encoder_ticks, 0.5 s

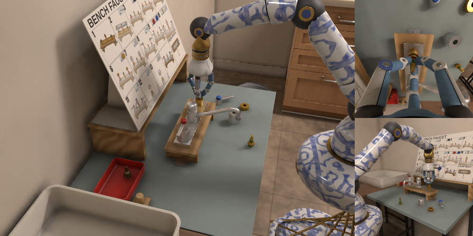R joints 32 39 25 76 -16 69 -151, 582 -148 128, 0 2 -100, -82 58 1, 8, tips 0 -14 146, 9 5 145, -10 6 146. Torso joints 461. Base. Camera 463 954 871, 14 -78 -61, -99 -17 -2
2411,2490,2337,2911,1869,2833,335,8,0,-14,146,9,5,145,-10,6,146,461,0,0,2048

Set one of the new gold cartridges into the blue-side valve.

2412,2492,2336,2920,1868,2822,336,0,0,-6,142,1,1,141,-1,1,141,461,0,0,2048
